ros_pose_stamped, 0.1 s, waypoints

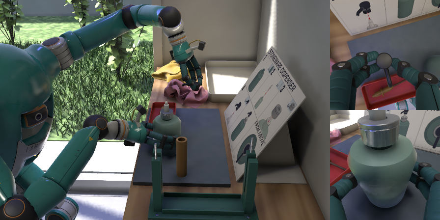R 559 61 68, 64 67 -38, 72 -69 0, 78, tips 0 -50 145, 12 45 146, -12 46 147. L 602 258 162, 38 -5 -92, -10 -100 1, 18, tips 0 18 145, 12 -19 147, -12 -15 146. Base. Camera 857 -875 651, -27 85 -45, 96 30 -2
right_pose: {position: {x: 0.5590, y: 0.0614, z: 0.0677}, orientation: {x: -0.764, y: -0.326, z: -0.512, w: 0.220}}
right_gripper: {position: 0.0780}
right_thumb: {thumb_x: 0.0000, thumb_y: -0.0496, thumb_z: 0.1450}
right_index: {index_x: 0.0115, index_y: 0.0454, index_z: 0.1462}
right_middle: {middle_x: -0.0115, middle_y: 0.0455, middle_z: 0.1465}
left_pose: {position: {x: 0.6022, y: 0.2580, z: 0.1619}, orientation: {x: 0.980, y: -0.047, z: 0.193, w: 0.014}}
left_gripper: {position: 0.0179}
left_thumb: {thumb_x: 0.0000, thumb_y: 0.0179, thumb_z: 0.1452}
left_index: {index_x: 0.0115, index_y: -0.0188, index_z: 0.1468}
left_middle: {middle_x: -0.0115, middle_y: -0.0152, middle_z: 0.1461}
base: {forward: 0.0000, left: 0.0000, turn_left: 0.000}

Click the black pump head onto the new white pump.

right_pose: {position: {x: 0.5594, y: 0.0619, z: 0.0644}, orientation: {x: -0.765, y: -0.326, z: -0.510, w: 0.219}}
right_gripper: {position: 0.0639}
right_thumb: {thumb_x: 0.0000, thumb_y: -0.0186, thumb_z: 0.1410}
right_index: {index_x: 0.0115, index_y: 0.0214, index_z: 0.1437}
right_middle: {middle_x: -0.0115, middle_y: 0.0216, middle_z: 0.1436}
left_pose: {position: {x: 0.5957, y: 0.2274, z: 0.1999}, orientation: {x: 0.979, y: -0.074, z: 0.189, w: 0.018}}
left_gripper: {position: 0.0030}
left_thumb: {thumb_x: 0.0000, thumb_y: 0.0053, thumb_z: 0.1402}
left_index: {index_x: 0.0115, index_y: -0.0088, index_z: 0.1432}
left_middle: {middle_x: -0.0115, middle_y: -0.0076, middle_z: 0.1433}
base: {forward: 0.0000, left: 0.0001, turn_left: 0.000}
